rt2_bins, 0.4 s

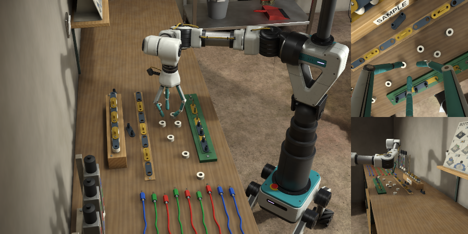R 518 -397 120, 0 -4 -100, -97 26 -1, 43, tips 0 -28 200, 24 14 200, -24 14 199. Base. Camera 1627 475 1185, -63 -48 -61, -60 80 0

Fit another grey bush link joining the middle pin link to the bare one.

0 183 62 124 124 126 199 192 128 128 128 128 128 128 128 128 128 128 128 128
